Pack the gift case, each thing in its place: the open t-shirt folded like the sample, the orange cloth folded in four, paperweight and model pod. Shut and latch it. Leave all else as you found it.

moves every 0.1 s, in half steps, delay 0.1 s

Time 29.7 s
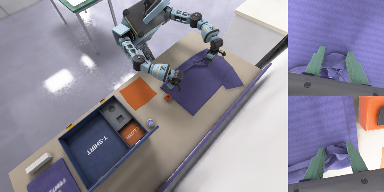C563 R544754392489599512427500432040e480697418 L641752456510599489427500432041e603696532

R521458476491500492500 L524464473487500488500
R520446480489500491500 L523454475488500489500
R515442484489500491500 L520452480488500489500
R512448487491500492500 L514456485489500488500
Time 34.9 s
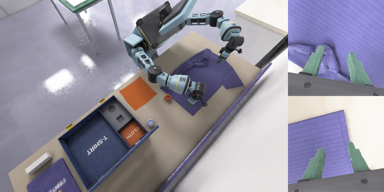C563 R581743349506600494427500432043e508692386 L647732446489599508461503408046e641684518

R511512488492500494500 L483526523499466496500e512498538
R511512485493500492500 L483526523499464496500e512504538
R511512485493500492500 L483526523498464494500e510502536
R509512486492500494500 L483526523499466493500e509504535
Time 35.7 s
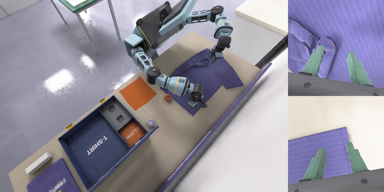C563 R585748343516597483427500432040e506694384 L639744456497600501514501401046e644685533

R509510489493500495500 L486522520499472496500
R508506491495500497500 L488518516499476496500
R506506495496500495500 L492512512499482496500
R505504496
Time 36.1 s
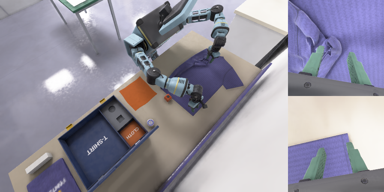C563 R587750341520596479427500432040e506696384 L637748460500600500532500405046e645686537

R500500497 L498502501500498500500
hold
L500500500
L500500500
L501508502
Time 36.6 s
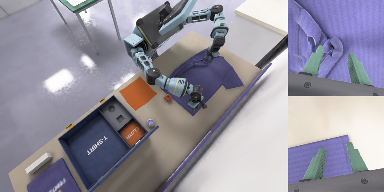C563 R587750341520596479427500432040e506696384 L637748460500600500533500405046e645686537

L503518503500500500497
L507524505
L505528506
L505528506
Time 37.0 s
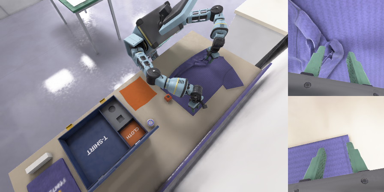C563 R587750341520596479427500432040e506696384 L638753461500600500533500406043e646688538

L505528506
L504524505
L504520505500500500497
L504512502
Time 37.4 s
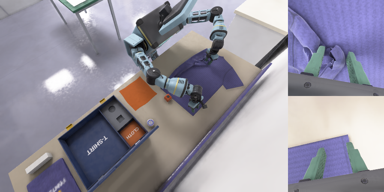C563 R587750341520596479427500432040e506696384 L639758462500600500533500405041e646691538

hold
hold
L498500501500500500490
L498500501500500500490
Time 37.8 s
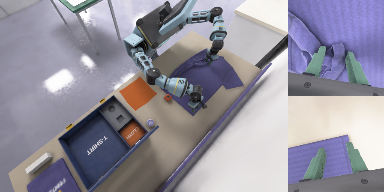C563 R587750341520596479427500432040e506696384 L639759462500600500533500405030e646691538

L500500500500500500490
L499500498500500500490
L499500498500500500490
L500500500500500500490
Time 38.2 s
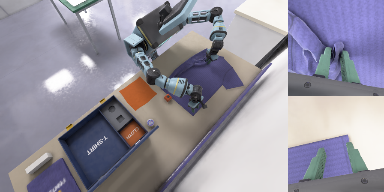C563 R587750341520596479427500432040e506696384 L639759462500600500533500406016e646691538

L500500500500500500492
L500500500500500500495
hold
hold
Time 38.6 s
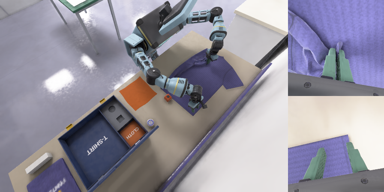C563 R587750341520596479427500432040e506696384 L639759462500600500533500405004e646691538

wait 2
L500500500500500500490
L502496499e498490501
L506488498
R500500500 L510480496
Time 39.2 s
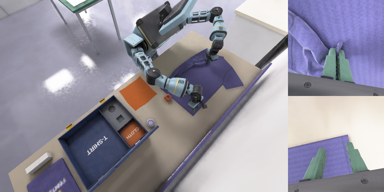C563 R587750341520596479427500432040e506696384 L639757462500600500533500405004e646690538

L515476492
L518476490
L518478490
L519486488
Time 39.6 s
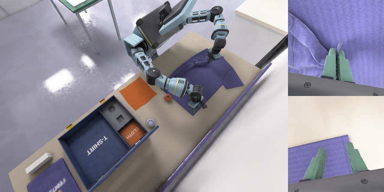C563 R587750341520596479427500432040e506696384 L642753461500600500533500405004e646688537

L522494489
L523502490
L523504490
L525508489
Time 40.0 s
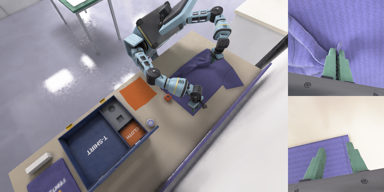C563 R587750341520596479427500432040e506696384 L648752458500600500533500405004e646689535

L526512488
L525514489
L522514491
L514510495
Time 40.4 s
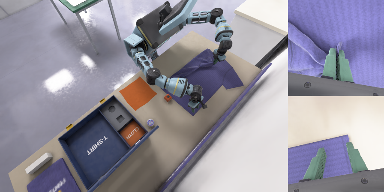C563 R587750341520596479427500432040e506696384 L652754456500600500533500405004e645691532

L506506498
L502502499
hold
hold
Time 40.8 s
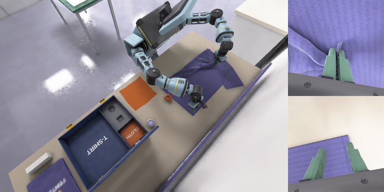C563 R587750341520596479427500432040e506696384 L654756455500600500533500405004e645692532

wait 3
L492492509500498500500
L484486522e501486523
L478480535500496500500e502482536
L470476545500494500500e503486546
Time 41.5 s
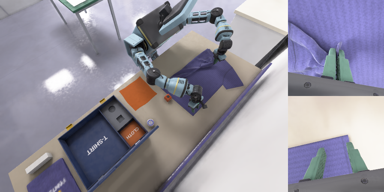C563 R587750341520596479427500432040e506696384 L651753460500600500534500406004e646689537

L466472549500494500500e501486550
L464468550501496502500
L463470551501494502500
L464470550500494500500
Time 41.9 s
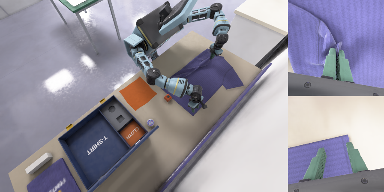C563 R587750341520596479427500432040e506696384 L643747471500600500538499408004e646687548

L464470553500494500500
L464470553501494502500
L464470550501494502500e491488545
L464470550501494502500
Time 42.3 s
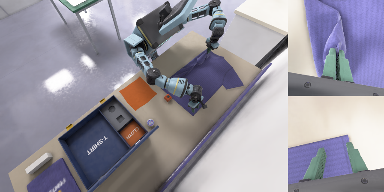C563 R587750341520596479427500432040e506696384 L635740482501600500542499409004e644685559

L463470551501494502500
L466470552500496500500e493514543
L466470549500496500500e493516541
L469474546501494502500e492510536
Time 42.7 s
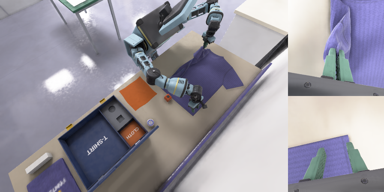C563 R587750341520596479427500432040e506696384 L627734493501600499545499411004e642687569

L474478537e491498529
L481484527500496500500e492498518
L491492514
hold
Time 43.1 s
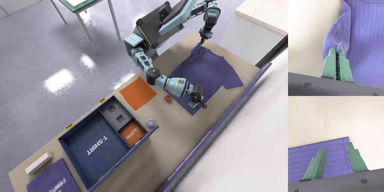C563 R587750341520596479427500432040e506696384 L623730499500600499547499412004e641687574

L500500500501500502500
hold
hold
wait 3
L506508492
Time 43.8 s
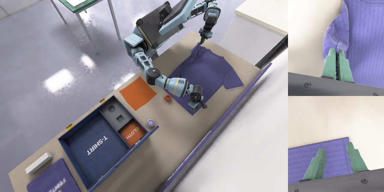C563 R587750341520596479427500432040e506696384 L622730499500600500547500412004e641687573

L515516481500498500500
L522526470
L526532463499496498500
L531534459
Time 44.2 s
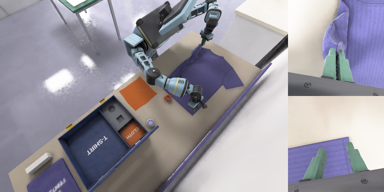C563 R587750341520596479427500432040e506696384 L626734494500600500548500412004e643688569

L530534458499496498500
L530534458500496500500
L531534459e508502466
L531534459500496500500e507500465
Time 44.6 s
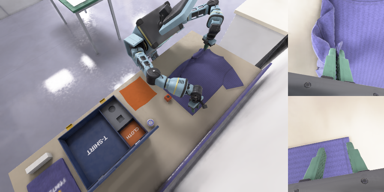C563 R587750341520596479427500432040e506696384 L634743484500600500551501414004e645689561

L529534461499496498500
L528534459499496498500
L531534459
L530534458500496500500
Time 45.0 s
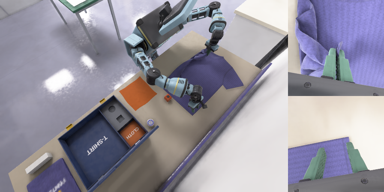C563 R587750341520596478427500432040e506696384 L639749476500600500553500415004e646690552

L529532461
L523526469499498498500
L516520478499498498500
L508510488
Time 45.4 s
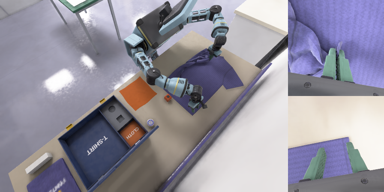C563 R587750341520596479427500432040e506696384 L646756468500600500554500416004e647693545

hold
hold
hold
hold
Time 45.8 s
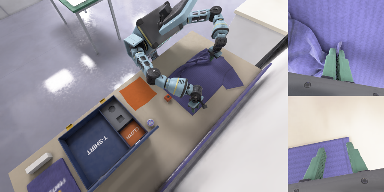C563 R587750341520596479427500432040e506696384 L646756468500600500554500416004e647693545

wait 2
L506502495
L511504488e498492486
L511506482e500498482
L511504482500500500510e500504482
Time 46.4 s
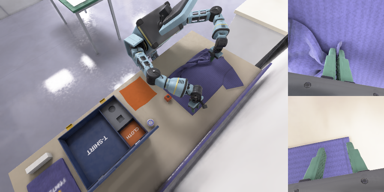C563 R587750341520596479427500432040e506696384 L648757466500600500554500416004e647693542

L511504488e499502487
L508504493500498500508e499498493
L506500492
L506500489500500500506
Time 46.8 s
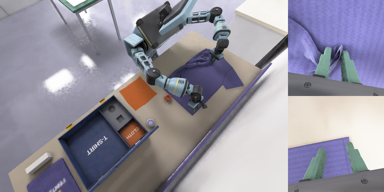C563 R587750341520596479427500432040e506696384 L649758463500600500555500417020e647693540

L508500485
L511500482500502500504
L516500476500504500500
L519498470500508500504
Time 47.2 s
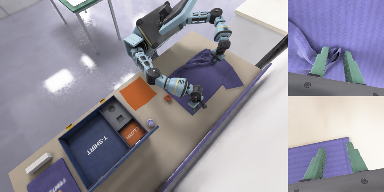C563 R587750341520596478427500432040e506696384 L653758458500600500553500415034e646693536

L524492463500512500500
R500500500500498500500 L528488462499516498500
R500500500500496500500 L522486470500518497500
R500502500500492500500 L514484480500518494500
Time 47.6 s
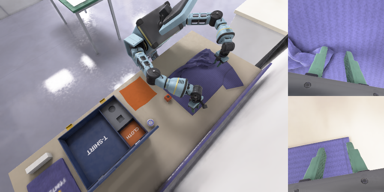C563 R587750341520596479428500431040e506696384 L657755452500600500544500410034e645693528

R500502500499488498500 L514476480499524493500
R499500498500484497500 L517470477501530492500
R499502498500482497500 L519470473502532490500
R500504500499482498500 L520472474502534490503e489480475
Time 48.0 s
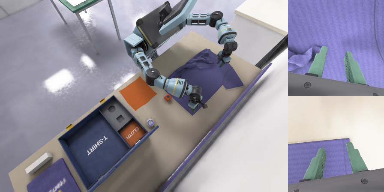C563 R587750340524595481436501423040e504697383 L661750447507600500524499403034e643691523

R501502502499482498500 L520476474502534490500
R500500500500482497500 L520480474501534489500
R498502501500482497500 L520486474501534489500
R500502500500482497497 L520488474501532489500
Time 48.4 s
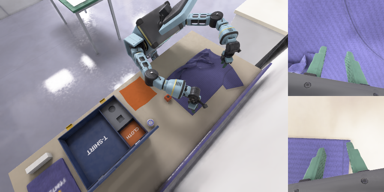C563 R587750340528595484447501415040e502698382 L665745442514599499498499400037e641689518

R500502500500484497500 L519494473498532489500
R500502500499484498500 L520498472492530488500
R498502501499482498500 L520500472489530488500
R498502501500482497500 L520500472487530488500
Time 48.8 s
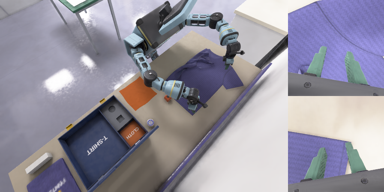C563 R587751341532594488460502408037e500699381 L670744435523597489471496404037e641690516

R499500498500482497500 L517500471487530488500
R500500500497482497500 L519500473488530486500e504504507
R500502500499484498500e494498500 L522500473489530488500e507502508
R498502501500484497500 L522500473488532489500e504506507
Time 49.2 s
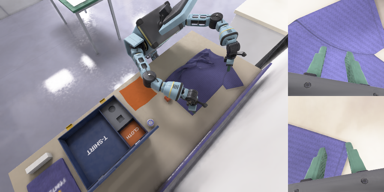C563 R587751341535593491471501404037e499700381 L674744429527593476452492413037e642691518

R500498500500482497500 L522502473487530488500
R498502501500482497500 L522502473488530486500
R500502500499482498500 L519500473487530488500
R500502500499482498500 L519504473488530489500
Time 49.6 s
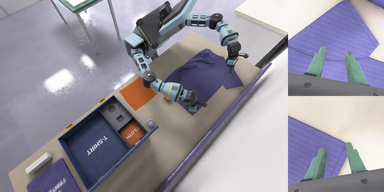C563 R587751341538593495485501401037e498701381 L678744423528588461432490427037e643694519

R501502502500482497500 L520506474489530488500
R498502501500482497500 L522504473488530486500
R497502500499484498500 L521506476487530488500
R497500500499484498497 L519508476487530488500
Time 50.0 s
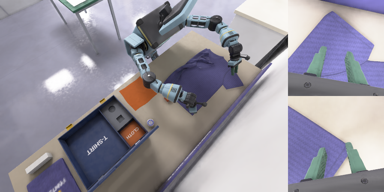C563 R586751341540592500499501400037e499702381 L683746417525580446415492448037e643699520

R498502501500482497500 L521510476488530486500
R500502500500482497500 L520510474489532488500
R500502500500482497500 L519512476488532489500
R500502503500484497500 L518514479488530489500
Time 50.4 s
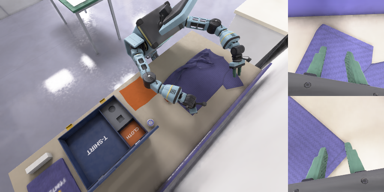C563 R586752341541591505512501401034e499704381 L687748412519574436406496468037e643705517

R498502501499486498500 L515512481491524489500
R500500500499490498500 L512508487492516491500
L506504492495508494500
hold
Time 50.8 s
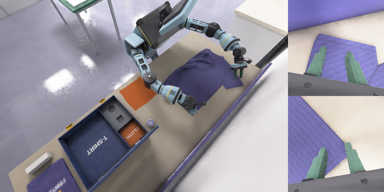C563 R586752341542591508519500402034e500704381 L690750410514569429402500480037e641710514

hold
hold
R498508501 L503508500
R498516501 L507520499
R498524501 L510526499
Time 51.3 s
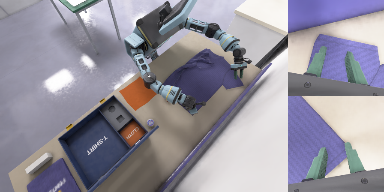C563 R586753341542591508519500402034e500705381 L691752409515569429402500480037e641711513

R500526503 L510528499
R498526504 L510530499
R500524506500498500500e497504500 L510528499
R498522504 L510526499
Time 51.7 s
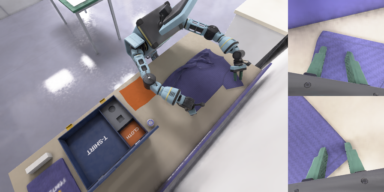C563 R586759342542591508519500402034e499708381 L693758409514569429402500480037e639715510

R500518503 L509520498
R498514501 L506512500500500500497
hold
hold
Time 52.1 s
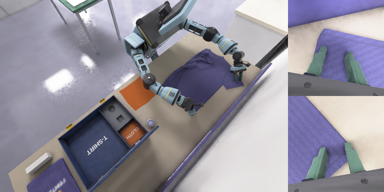C563 R586760342542590508519500402034e498708381 L694759409514568429402500480034e638716508

hold
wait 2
R500508500500500503495 L500508500503500500497
R500506503500500503490 L497506500503500500492
hold
